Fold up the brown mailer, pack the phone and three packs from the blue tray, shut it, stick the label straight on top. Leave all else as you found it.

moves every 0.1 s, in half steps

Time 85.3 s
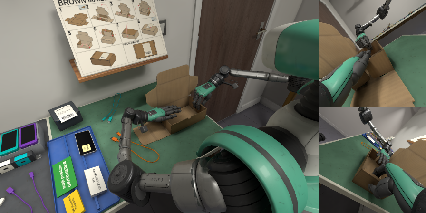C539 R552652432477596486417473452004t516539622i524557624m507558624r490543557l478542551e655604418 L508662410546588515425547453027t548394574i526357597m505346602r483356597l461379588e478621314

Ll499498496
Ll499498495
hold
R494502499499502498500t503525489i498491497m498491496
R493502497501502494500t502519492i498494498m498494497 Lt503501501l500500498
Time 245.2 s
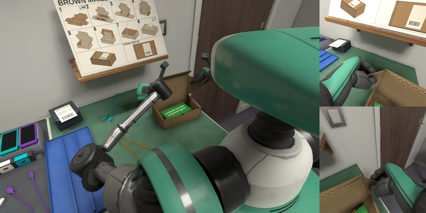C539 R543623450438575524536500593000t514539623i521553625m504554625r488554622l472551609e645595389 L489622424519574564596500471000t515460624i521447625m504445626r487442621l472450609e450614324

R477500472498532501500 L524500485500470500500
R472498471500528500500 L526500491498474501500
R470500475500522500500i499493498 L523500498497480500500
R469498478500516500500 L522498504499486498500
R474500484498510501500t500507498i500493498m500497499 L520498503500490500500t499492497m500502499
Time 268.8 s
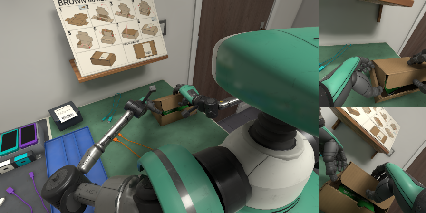C539 R522632425469576557462435566041t516521624i521575625m504577625r487574622l472576609e629594398 L494642419559574532551497414061t519490625i523413625m504414625r488413622l472411609e440613306

R502518499516500508500
R502526496519500509500
R502526496519500509500e494520499
R502524499519500509500t500504500i500496500m500497500r500497500l500496500
R502522499516500508500
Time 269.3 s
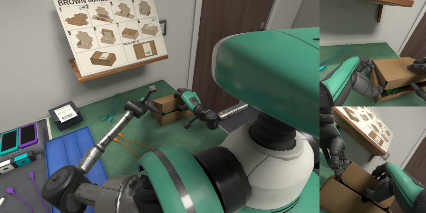C539 R523636424463564568468423555037t516523624i521574625m504576625r487573622l472574609e628599397 L494642419559574532551497414061t519490625i523413625m504414625r488413622l472411609e440613306

R500520500512500506500r500497500
R500516500511500505500
R500510503t500503499
hold
Rt500505499i500496499m500497499r500498499l500498500
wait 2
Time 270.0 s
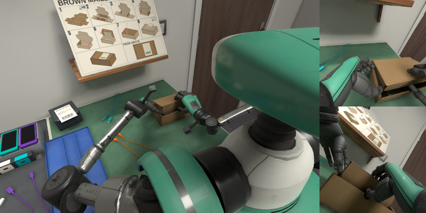C539 R523638423462559571470419550035t516523624i521573625m504573625r487571622l472571609e627602397 L494642419559574532551497414061t519490625i523414625m504414625r488413622l472411609e440613306

R499498506487500495500t500503500i500498500m500499500r500499500
R502492506472498488500t500501500i500501500m500501500r500500501l500501500
R504490502462498481500t500499500m500502501r500502500l500502500
R504494499454500474500t500499499i500502500m500503500r500502500l500503500e507454507
R505494496449502470500t499499499i500502500m500503500r500503500l500504500 L502516499
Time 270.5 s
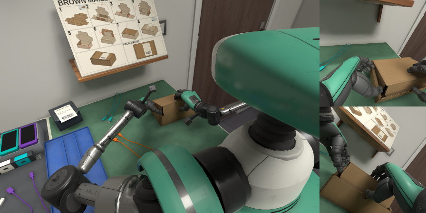C539 R524637422469578555461437567040t516521624i521576625m504575625r487573622l472572609e630596397 L494642419559574532551497414061t519490625i523414625m504414625r488413622l472411609e440613306

R504496495445500468500t499498500i500502500m500503500r500503500l500504500 L499512498
R504498492446500470500t499491501i500508500m500509500r500511500l500512500 L494502495
R503498493447500471500t500485501i500515500m500515500r500514500l500515500 L487492492
R503502493454500474500i500515499m500515499r500513500l501511500e478466511 L477480489
R503504493459500478500t500491500i500512499m500509499 L470468485
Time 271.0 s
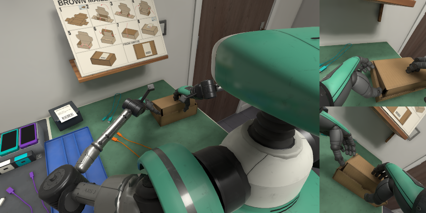C539 R526637420492599515451483586068t515508624i521591625m504591625r487588622l472589609e627586400 L492641418559575530550495414062t516492624i521414626m504414625r488413622l472411609e439612304

R503508490466500480500m500501500l500502499 L466462483t499501500i500499500
R503512490470500482500i500501500m500497501 L467464485e482472478
R501512494472500485500i500495501m501495501 L473472487e487476482
R502510499476500488500i500493501m501495501l500501500 L481480491e491484487
R500510500487500492500 L489488495
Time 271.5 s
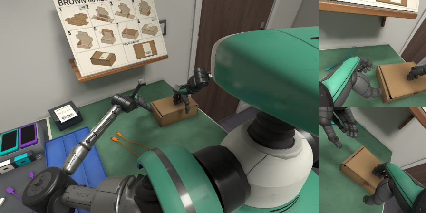C539 R527639417506599490451512586073t515504624i521592625m504592625r487590622l472591608e622584401 L484633414559575530550495414064t515492624i521413626m504414625r488413622l472411609e435606300

R502512499495500496500m500496500
R502510499m500497500
R502508499
hold
Rm500501500
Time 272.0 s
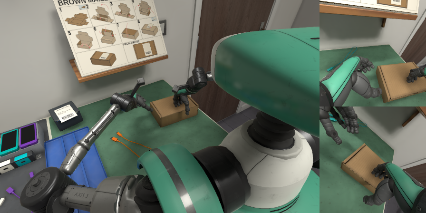C539 R527641417507599488451514586070t515504624i521590625m504589625r487590622l472591609e621585402 L484632414560575530550494414064t515492624i521413626m504414625r488413622l472411609e435606299

hold
Ri500499500
hold
R500492500t500505500i500495500m500495500r500496500l500494501 L491492491t500495500i500504500m500505501r500506500l500503500
R500472500 L472480478t500489500i500510500m500511501r500511500l500509500
R504454509501494502500t500505500i500495500m500495500r500496500l500495500 L442468463502496506500t500488500i500511500m500512500r500512500l500509499
R514448522505480506500t500505500i500495500m500495500r500496500l500496500 L413462451504492516500t500489500i500511500m500513500r500512500
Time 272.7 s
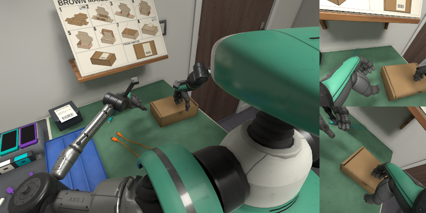C539 R527635418507599488448514585060t515509624i521584625m504584625r487586622l472585609e622583402 L476628409557576532552497415043t515482625i521423626m504425626r488424622l473421610e433603294

R522460534505468511500t500505500i500495500m500495500r500495500l500496500 L396470451509488530500t500492500i500506500m500506500r500505500l500506499
R525476541508462514500i500495500m500495500r500495500l500495500 L393486461512484541500t500498500i500506500m500504500r500505500
R527494545508462514500t500504500i500495500m500495500r500495500l500496500 L396502471515480548500t500497500l500506500
R525500546508460514500t500504500i500495500m500495500r500495500l500496500 L398508475515478551500t500496499i499505499m500503499
R525500546508460514500t500504500i500495500m500495500r500495500l500496500e544504478 L398508475515478551500t500498500i500501500m500501500
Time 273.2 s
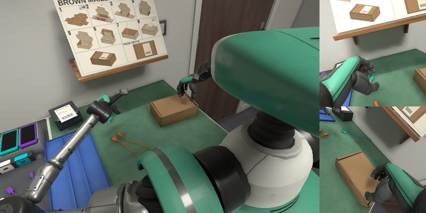C539 R533631429498600495423501563046t515516624i521576625m504576625r487578622l472578609e635584397 L448627401519586547560528425028t515475624i521432625m504431625r488430622l473428609e431596278

R525498546508460514500t500504500i500495500m500495500r500494500l500496500 L398506475516478550500
R527498545508460514500t500504500i500495500m500495500r500494500l500496500 L395508474516478550500
R527500545508460514500t500504500i500495500m499495500r500494500l500495500 L396510476515478551500
R525498546509460516500t500504500i500495500m499495500r500494500l500495500 L396510476515478551500e504498485
R527500547509460516500t500504500i500495500m500495500r500494500l500495500 L396512476515478551500e503502490
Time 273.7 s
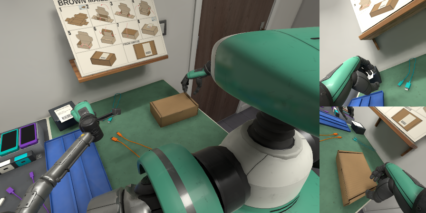C539 R539631441486599499406487533032t515521624i521569625m504568625r487569622l472571609e641586393 L420628395473577558553562442029t515475625i521431626m504431626r488430622l473428609e432595270

R525498546508460514500t500504500i500495500m500495500r500494500l500495500 L398522485515480548500
R527500545508460514500t500505500i500495500m500495500r500494500l500495500 L400546498513482542500
R521498539508462514500t500505500i500495500m500495500r500494500l500494500 L418560512509486530500
R518500532507470510500t499505500i500495500m500495500r500494500l500494500 L446564521
R511500519505480506500t499505500i500495500m500495500r500494499l501494500 L474548521502498506500
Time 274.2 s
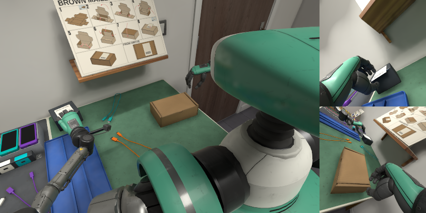C539 R544631450475597499403475503018t515528624i521561625m504560625r487560622l472562609e639591394 L399640397448562559541578453029t515475625i521431626m504431626r488430622l473428609e433603274

R507500510t500505500i500495500m500495500r500494499l501494500
Rt500505500i500495500m500495500r500494500l500494500
Rt500505500i500494500m500495500r500495500l500494500 L502498499
Rt500505500i500494500m500495500r500496500l500495500
Rt500505500i500495500m500495500
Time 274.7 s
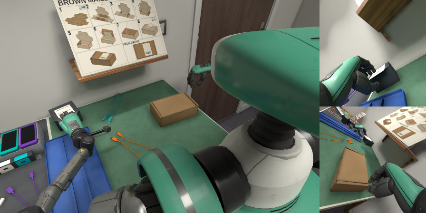C539 R545631451475597499403475501003t515535625i521553626m504553626r487552622l472553610e638591395 L398642397448562559540579453029t515475625i521431626m504431626r488430622l473428609e433606276

Rt500505500
Rt500505500 L496500505
Rt500506500 L493500510
Rt500506498i500496498m500499499 L486500518
Rt501514495i499491497m500497498 L481502521
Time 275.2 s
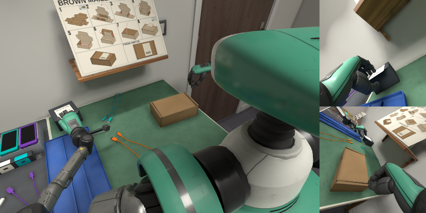C539 R545631451475597499403475501000t515541624i521551626m504550625r487551621l472553609e638591395 L396642400448562559540579453029t515475625i521431626m504431626r488430622l473428609e434607278

Rt502516493i499490496m501496498 L479504525500500497500
Rt502511496i499493497m500497499 L480502524
Rt501502499i500497499m501500500 L482500520
Rt501501499i500498499m500500499 L487502512500498500500
Rm500500499 L495502506
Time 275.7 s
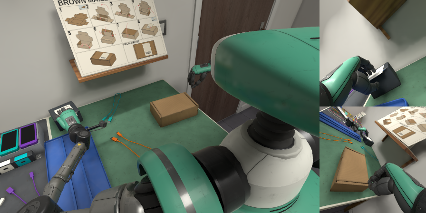C539 R545631451475597499403475501000t515542624i522551626m504550625r487551621l472553609e638591395 L392643405448562559541578454029t515475625i521431626m504431626r488430622l473428609e434610283

Rt500502499
Rm500499500 L500498500
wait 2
Lt500495500i500506500m500506500r500505500l500505500
hold
Lt500495500i500507500m500506500r500505500l500505500
Lt500495500i500507500m500506500r500505500l500505500
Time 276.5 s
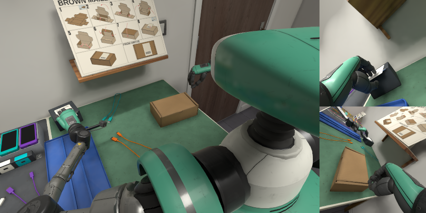C539 R545631451475597499403475501000t515541624i522551626m504549625r487551621l472553609e638591395 L392643405448562559541578454019t515471625i521437626m504437626r488435622l473433609e435610284

Lt500496500i500507500m500506500r500505500l500505500
Lt500495500i500507500m500506500r500505500l500505500
Rt501503499i499497499 Lt500495500i500507500m500506500r500505500l500504500
Lt500495500i500502499m500501499r500505500l500504500
Lt500495500r500505500l500505500
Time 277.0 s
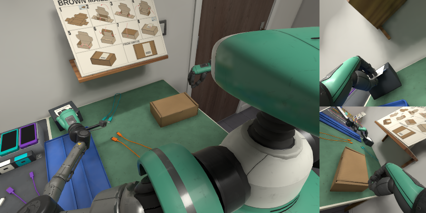C539 R545631451475597499403475501000t515541624i521551626m504549625r487551621l472553609e638591395 L392642405448562559541579454006t515464625i522444627m504443626r488443622l473440609e435610284

Lt500494500r500506500
Lt500494500l500505500
Lt500496498i499503499m500501499r500501499l500504500
Lt501492496i499505498m500502499r500503499
Li499506498
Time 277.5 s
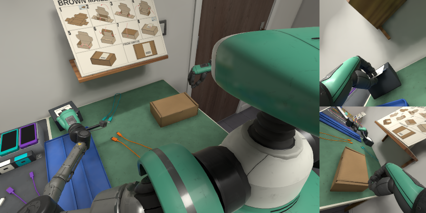C539 R545631451475597499403475501000t515541624i521551626m504549625r487551621l472553609e638591394 L392643405448562559541578454003t515462625i521444625m504443625r487446622l472447609e435610284

Li500505499r500502499
Lt501492498r500502499
hold
Lt501491497i499505498m501502499
Lt501490497i499506498r501502499
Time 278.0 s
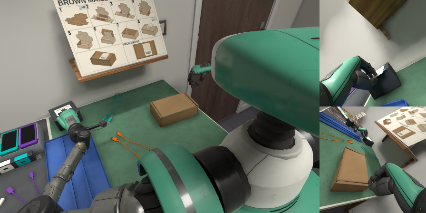C539 R545631451475597499403475501000t515541624i521551626m504549625r487551621l472553609e638591395 L392643405448562559541579454002t515461624i521445626m504443625r487446622l473447609e435610284

Lt501489496m500503499
hold
hold
L500500500501500502500
L500498500502500503500
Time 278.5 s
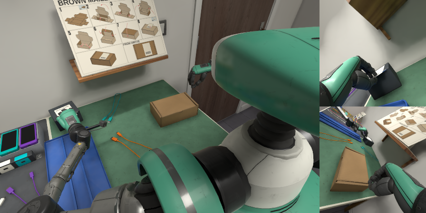C539 R545631451475597499403475501000t515541624i521551626m504549625r487551621l472553609e638591395 L392642405447561559541579454001t515460624i521445626m504443625r488446622l473447609e435610284

L502492499505500504500t501491497i500507497e499494498
L502484496508500504500
L505474494507500507500
L510468490507500507500
L509460489507500507500
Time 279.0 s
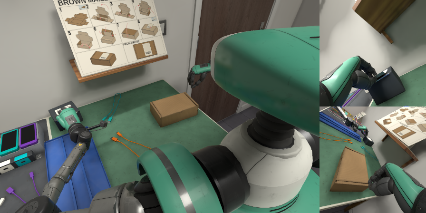C539 R545631451475597499403475501000t515541624i521551626m504549625r487551621l472553609e638591394 L393638404445555562537583459000t515457623i521446625m504445624r488447621l473447609e434609282

L509458489507500507500i499506498
L512454486507500507500t501494498
L516450484507500507500m501502499
L518446480507500507500
Ri500498499 L518444477506500505500
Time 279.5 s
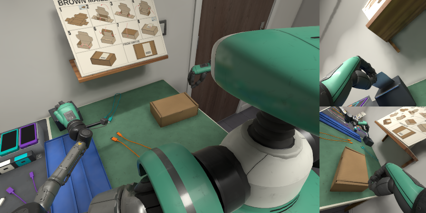C539 R545631451475597499403475501000t515541624i521551626m504549625r487551621l472553609e638591394 L396625401442548566532588464000t515457623i521447625m504445624r488448621l473447609e433605277

L516452481505500504500
L511464487504500502500
Rt500502499 L505482494
L500494497501500502500
hold
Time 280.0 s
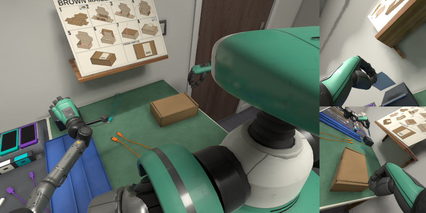C539 R545631451475597499403475501000t515541623i521551625m504549625r487551621l472553609e638591394 L398618398441545567530589467000t515457623i521447625m505445624r488448621l473447609e432601274

hold
hold
Ri500497499 L525498504500502500500
L550498508501504502500
L582498515500506503500e501510512
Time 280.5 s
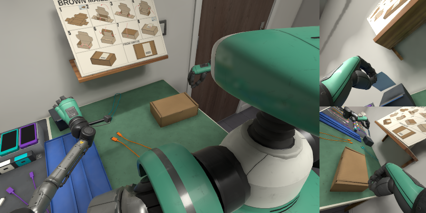C539 R545631451475597499403475501000t515541623i521551625m504549625r487551621l472553609e638591394 L403618399441544568529590467000t515457623i521447625m505445624r488448621l473447609e433602274

Rt501504500i499497499 L603498520500508503500e501514519
L615496523501510504500e503520525
L617496522501510504500
L616498520501510504500
Rt501503499 L616498520500510503500
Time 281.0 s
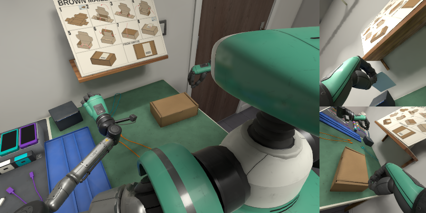C539 R545631451475597499403475501000t515542624i521551626m504549625r487551621l472553609e638591394 L431617404445542572523591465000t515457623i521447625m505445624r488448621l473447609e434608280

Ri500497499 L616498520501510504500
L617496522501510504500e518536549
L617496522499510506500
L617494522501510504500
L616498520500510503500
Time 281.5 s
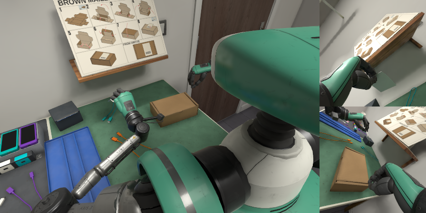C539 R545631451475597499403475501000t515542624i521552626m504549625r487551621l472553609e638591394 L460616409450540576517591463000t515457623i521447625m505445624r488448621l473447609e439618292

L616498520500510503500t501495499m500503499e537538562
L616496520501510504500e539534565
L617496522501510504500e545532566
L615498523501510504500e552532566
L615500526500508503500t501493498i500507498l500501500e559528566
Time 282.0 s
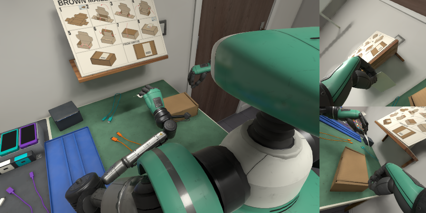C539 R545631451475597499403475501000t515542624i521552626m504549625r487551621l472553609e638591395 L490615415455538580511592462000t515458624i521447625m505445624r488448621l473447609e451627309

Rt500502499 L614504529500508503500e568528567
L613508534500506503500e575524567
L610516539e581520565
L605518543e586512561
L586516537500502500500
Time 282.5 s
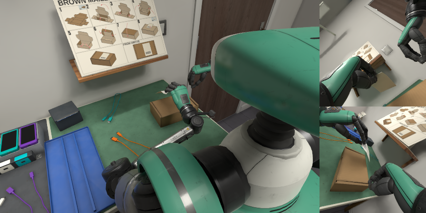C539 R545631451475597499403475501000t514541624i521551625m504549625r487551621l472553609e638591395 L518618424457538582507592461000t515458624i521447625m505445624r488448621l473448609e470633326

L561512527
L532506514
Rt501503499
L500500500
hold
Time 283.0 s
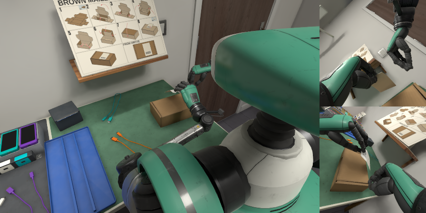C539 R545631451475597499403475501000t515541624i521551625m504549625r487551621l472553609e638591395 L526620428457538582507592461000t515458624i521447625m505445624r488448621l473448609e478633330

hold
L499506498502500496500
L498512497504498492500
L498520494505498487500
L500522493507498483500
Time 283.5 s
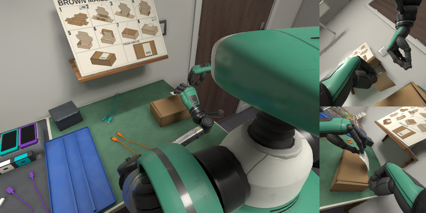C539 R545631451475597499403475501000t515541624i521551625m504549625r487551621l472553609e638591394 L526623427459538583514592464000t515458624i521447625m505445624r488448621l473448609e479635329

L499520496507496485500
L499514496506496488500
L499508498
hold
hold
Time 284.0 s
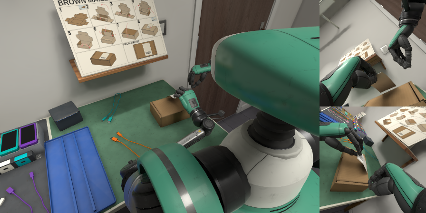C539 R545631451475597499403475501000t515541624i521551625m504549625r487551621l472553609e638591395 L526626426460538583521592468000t515458624i521447625m505445624r488448621l473448609e481637327

hold
L500504500
L500512500502500499500
L499520498
L501524494
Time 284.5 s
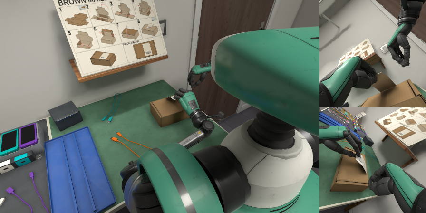C539 R545631451475597499403475501000t515541624i521551625m504549625r487551621l472553609e638591395 L526628426460538584521592468000t515458624i521447625m505445624r488448621l473448609e481637327

L503526490e498504494
R496500498 L503526488e499504496
R480502492 L503526488
R460504485 L506526488499500498500
R434506476e472496515 L506526488
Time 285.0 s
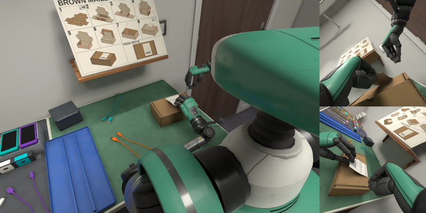C539 R539631449475597499403475501000t515541624i521551625m504549625r487551621l472553609e636592395 L527635423461538584522592468000t515458624i521447625m505445624r488448621l473448609e482639325

R413508469 L506526488
R405512467502500499500 L503522490
R409516467 L501516494
R433526475
R458536483
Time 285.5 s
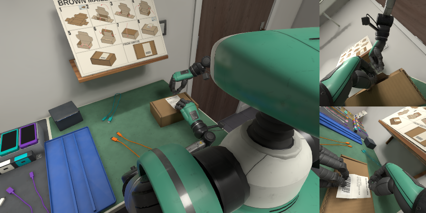C539 R519636442475597500403475500000t515541624i521551625m504549625r487551621l472553609e625593400 L528639422461538584522592468000t515458624i521447625m505445624r488448621l473448609e482640324

R483540493
R492532496
R496526498
R499520498
R504518492t501508497i499494498m500498499
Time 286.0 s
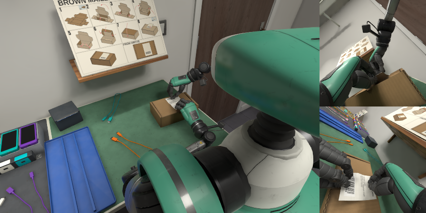C539 R517642441475597500403475501000t515543623i521552626m504550625r487551621l472553609e623596400 L528639422461538584522592468000t515458624i521447625m505445624r488448621l473448609e482640324

R507518485t503521490i499487494m500494497
R508516480t505532482i498479490m501491495
R511514477t506531482m501490495e516494496
R510512480
R508512484i498480490
